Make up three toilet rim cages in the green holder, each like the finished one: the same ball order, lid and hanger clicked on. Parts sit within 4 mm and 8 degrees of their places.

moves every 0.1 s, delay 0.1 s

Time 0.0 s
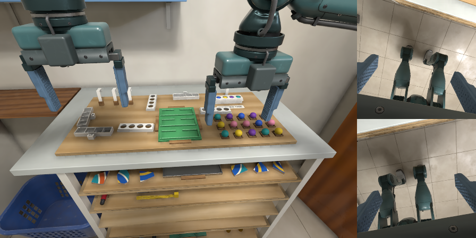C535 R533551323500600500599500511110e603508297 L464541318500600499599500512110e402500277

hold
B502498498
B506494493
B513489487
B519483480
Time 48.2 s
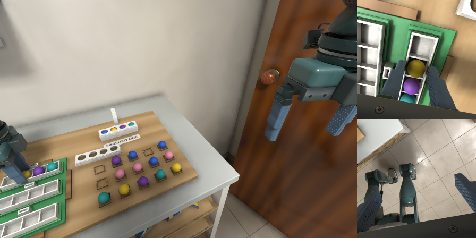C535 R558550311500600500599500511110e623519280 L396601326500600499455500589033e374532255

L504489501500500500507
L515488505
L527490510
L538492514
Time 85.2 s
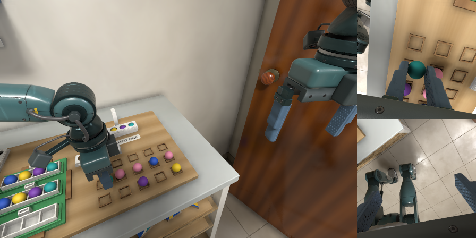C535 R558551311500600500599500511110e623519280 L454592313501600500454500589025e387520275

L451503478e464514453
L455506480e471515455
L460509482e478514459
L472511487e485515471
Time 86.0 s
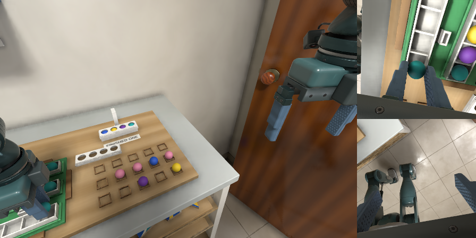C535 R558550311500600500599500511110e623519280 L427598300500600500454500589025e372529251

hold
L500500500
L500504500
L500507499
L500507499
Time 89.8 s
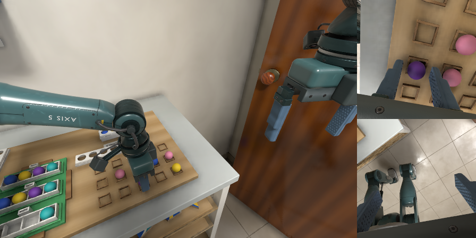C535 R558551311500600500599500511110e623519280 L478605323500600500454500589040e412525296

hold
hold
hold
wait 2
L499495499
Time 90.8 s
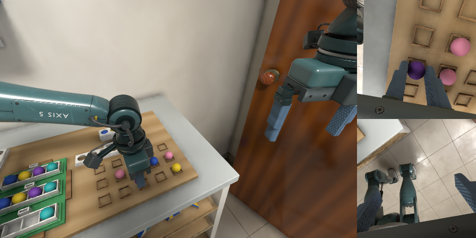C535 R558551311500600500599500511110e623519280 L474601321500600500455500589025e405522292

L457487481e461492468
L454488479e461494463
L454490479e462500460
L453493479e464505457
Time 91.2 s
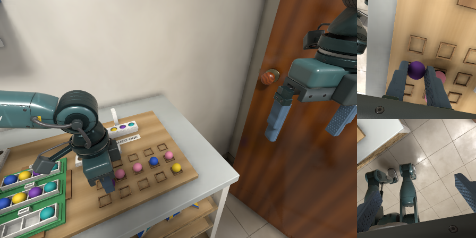C535 R558551311500600500599500511110e623519280 L455595312501600500455500589025e388521276

L454494479e467508455
L453496478e469512451
L454499479
L457504481
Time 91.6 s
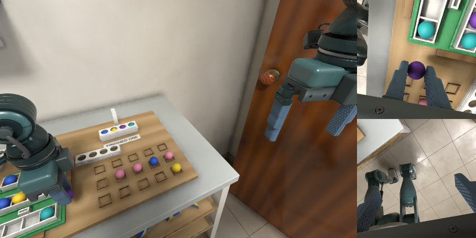C535 R558551311500600500599500511110e623519280 L434593303501600500455500589025e374526254

L463508483
L475511489
L487512495
L495508498
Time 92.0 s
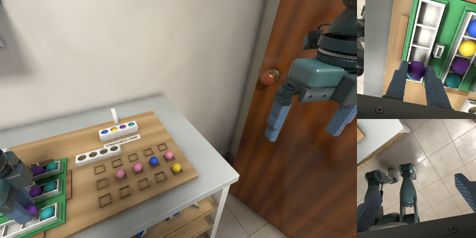C535 R558551311500600500599500511110e623519280 L421596297501600500455500589025e370533241

hold
L500500500
hold
hold
L500504501
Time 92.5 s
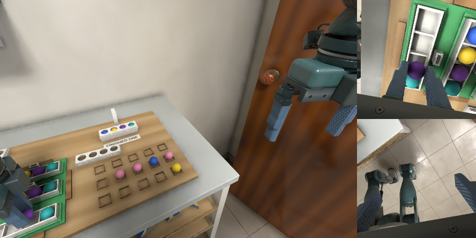C535 R558551311500600500599500511110e623519280 L420598296500600500455500589025e369533241

L500507501
L500508500
L500506500500499500508
L500503500
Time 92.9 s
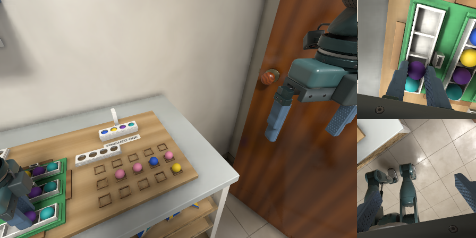C535 R558551311500600500599500511110e623519280 L420601297500600500454500589031e370534242

hold
L500501500
hold
hold
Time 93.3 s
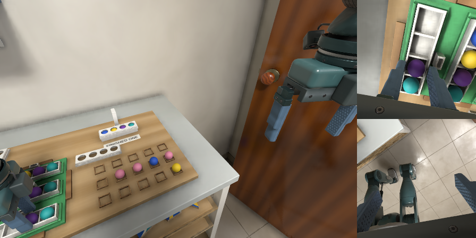C535 R558551311500600500599500511110e623519280 L420601297500600500454500589033e370534242

hold
L502494501
L505489502500500500507
L515488507
L527490513e511481532
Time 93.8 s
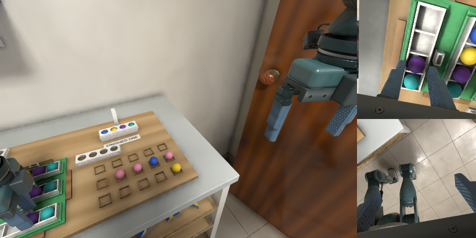C535 R558551311500600500599500511110e623519280 L422598297500600500454500589039e370532245

L538493518
L543494521
L547496522
L548497522e533485548
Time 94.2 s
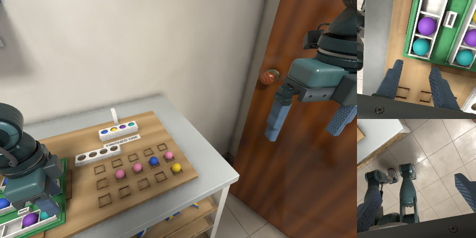C535 R558551311500600500599500511110e623519280 L439595305500600500454500589040e380523266

L548498522e535487544
L547498522e539491541
L548499523
L547500522
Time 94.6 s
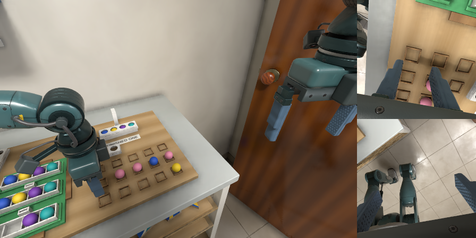C535 R558550311500600500599500511110e623519280 L460594315500600499454500589040e397519285

L547501522
L547501522
L547502522
L546503522e546504520
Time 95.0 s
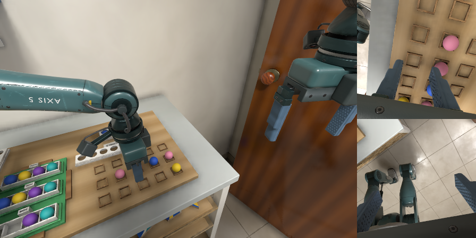C535 R558551311500600500599500511110e623519280 L481595325500600499454501589040e417521297

L543505520
L538506518
L527507513
L515507508
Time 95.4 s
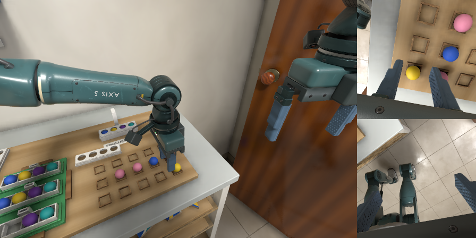C535 R558550311500600500599500511110e623519280 L499597333500600499454501589040e434524303

L506505504
hold
hold
hold
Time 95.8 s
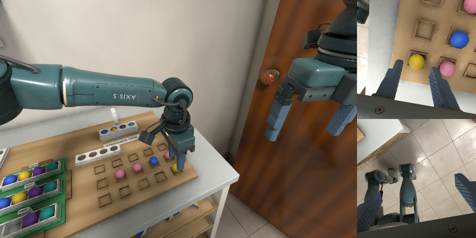C535 R558550311500600500599500511110e623519280 L502599335500600500454500589040e435525304

L500506500
L500513501
L500516501
L500515500
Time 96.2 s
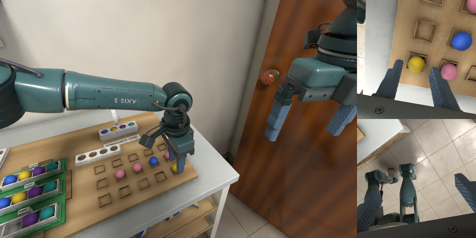C535 R558550311500600500599500511110e623519280 L502603335500600500454500589040e436527304

L500508499
hold
L499500500
L499500500500501500483
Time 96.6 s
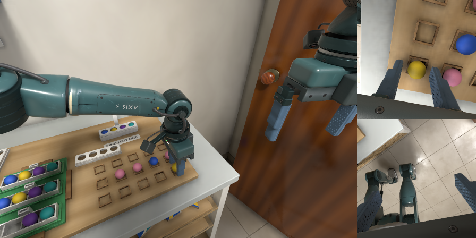C535 R558550311500600500599500511110e623519280 L502605335500600500454500589040e436528304

L500501500
hold
hold
hold
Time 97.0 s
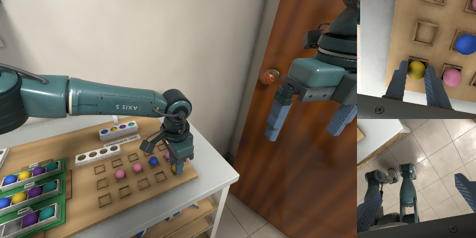C535 R558550311500600500599500511110e623519280 L502606335500600500455500589025e436529304

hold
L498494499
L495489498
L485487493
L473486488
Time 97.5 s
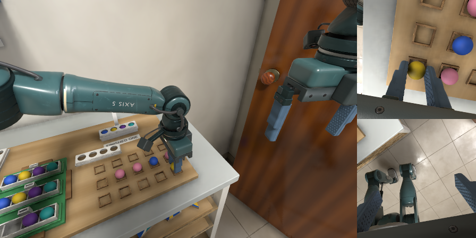C535 R558551311500600500599500511110e623519280 L498602333500600500455500589025e432526303

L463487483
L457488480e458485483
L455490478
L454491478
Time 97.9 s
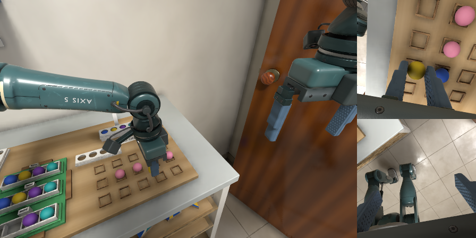C535 R558551311500600500599500511110e623519280 L481597325501600500455500589026e414520296

L453492478
L453493478
L454495478
L454495479e464499464
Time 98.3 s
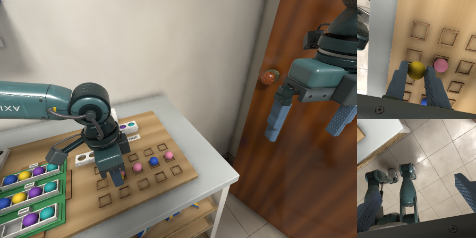C535 R558551311500600500599500511110e623519280 L460593315501600500455500589025e394520282

L453495478
L454496478
L453498478
L453499478
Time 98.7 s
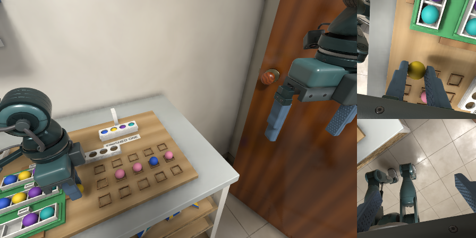C535 R558550311500600500599500511110e623519280 L439592305501600500455500589025e379523262

L453501478
L454503478
L458507480
L464511483
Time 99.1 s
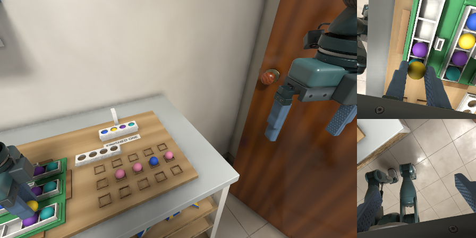C535 R558550311500600500599500511110e623519280 L420593296501600500455500589025e369533240

L475513489
L487512495
L495507498
hold
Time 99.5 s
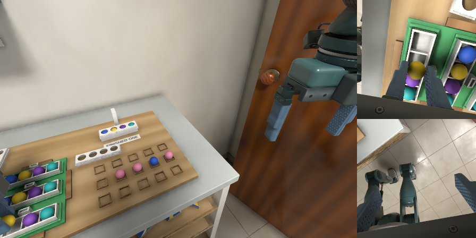C535 R558550311500600500599500511110e623519280 L413598293501600500455500589025e368538232

L500500500500499501500
hold
hold
L500504500
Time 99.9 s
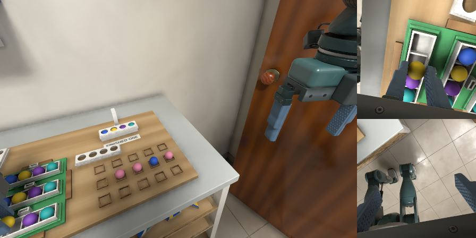C535 R558550311500600500599500511110e623519280 L413598293500600500454500589025e368538232

L499507500
L499508500
L500506500500501500508
L500504500
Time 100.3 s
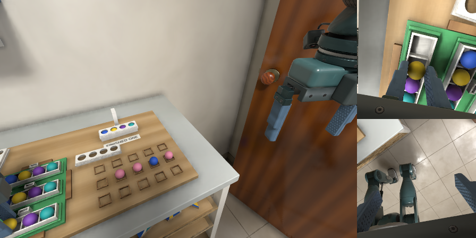C535 R558550311500600500599500511110e623519280 L413601293500600500455500589032e368538232

L500502500500500500500
hold
hold
hold
L502494501
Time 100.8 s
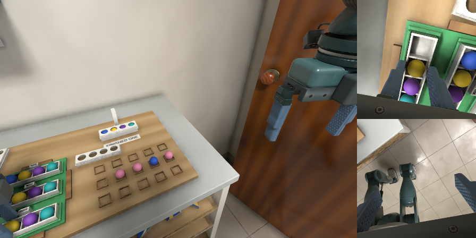C535 R558550311500600500599500511110e623519280 L412601293500600500455500589033e368538232

L506488504500500500507
L517488511e503485522
L528490520e507476538
L538493526e514472551
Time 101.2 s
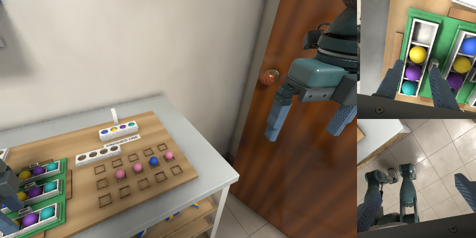C535 R558551311500600500599500511110e623519280 L420597298500600500455500589040e370532242

L544495530
L546496532
L547497532
L548498532e535487551
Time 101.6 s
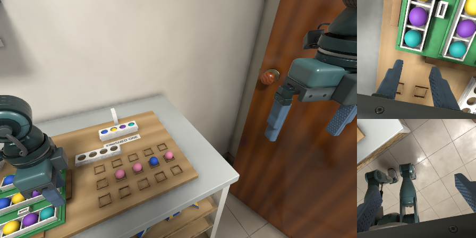C535 R558550311500600500599500511110e623519280 L439595311499600499455500589040e381523267

L547499532e538489546
L547500532e540494542
L547501532500500499500e541498538
L546502532
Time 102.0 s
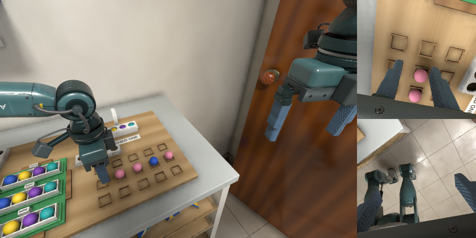C535 R558551311500600500599500511110e623519280 L460595325500600499455501589040e399520286

L546502531
L543504529
L538506527
L527507520
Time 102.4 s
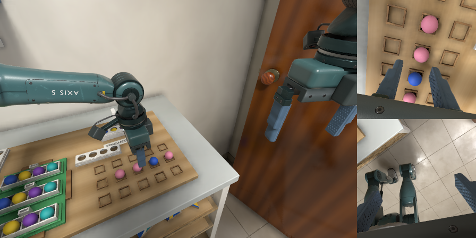C535 R558551311500600500599500511110e623519280 L479597338500600499455501589040e418523298

L517507512
L507505506
hold
hold
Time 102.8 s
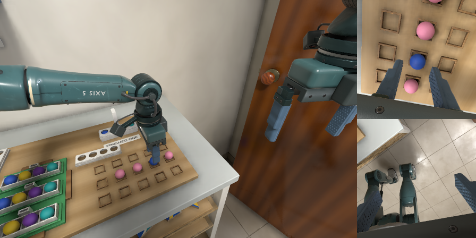C535 R558551311500600500599500511110e623519280 L484599341500600499455501589040e423525301

hold
hold
L499506501
L499513501
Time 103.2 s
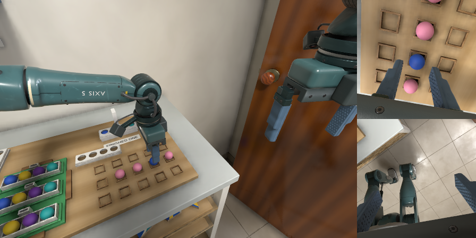C535 R558551311500600500599500511110e623519280 L484600341500600499455501589040e423526301

L499516500
L500514500
L500509500
hold
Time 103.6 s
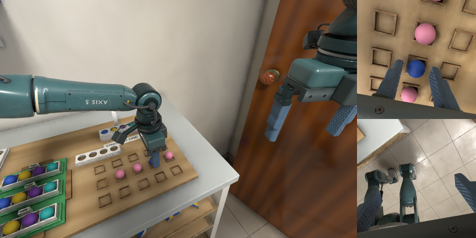C535 R558551311500600500599500511110e623519280 L484605341500600499455501589040e424529302

hold
L500500500500500500483
hold
hold
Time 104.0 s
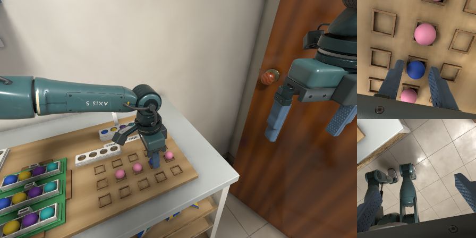C535 R558551311500600500599500511110e623519280 L484606341500600499455501589029e424529302

hold
hold
hold
L499493499
L495485497
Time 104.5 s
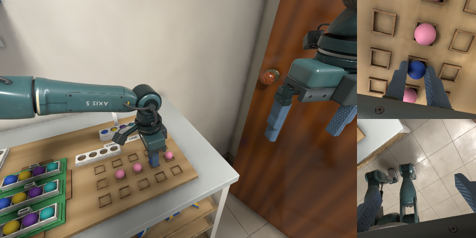C535 R558551311500600500599500511110e623519280 L484605341500600499455501589025e423528301

L484479489
L472477481e469480483
L462481475
L457485471
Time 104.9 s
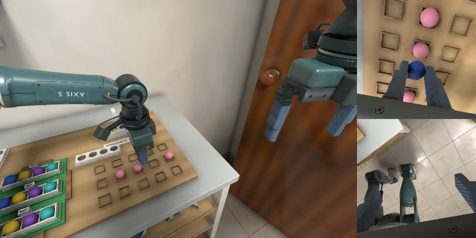C535 R558551311500600500599500511110e623519280 L473596334500600500455500589025e411521295

L455489470
L454491470
L454493469
L454494469e461500458
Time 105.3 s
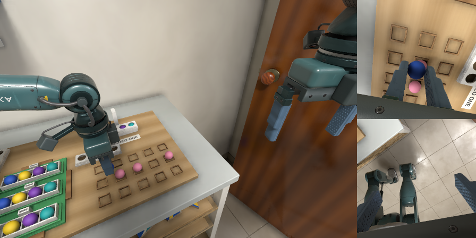C535 R558551311500600500599500511110e623519280 L452591320500600500455500589025e391520279

L454496470e464503455
L454498470e466510452
L453500469e468516448
L453501469500500501500e472520445
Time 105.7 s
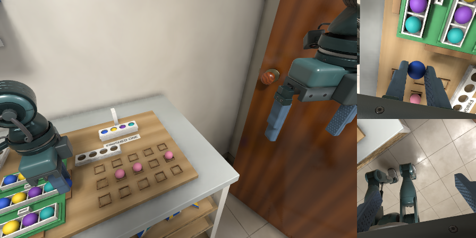C535 R558550311500600500599500511110e623519280 L430590305501600500455500589025e376523258

L453503469e477524443
L454506470
L457510472
L462513475
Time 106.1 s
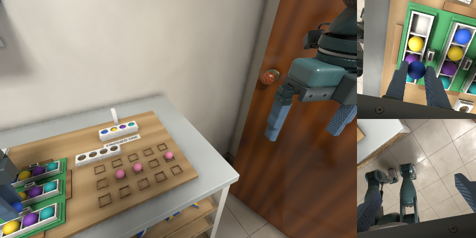C535 R558550311500600500599500511110e623519280 L413592294501600501455500589025e368536233

L475515483
L486514492
L494509497
hold
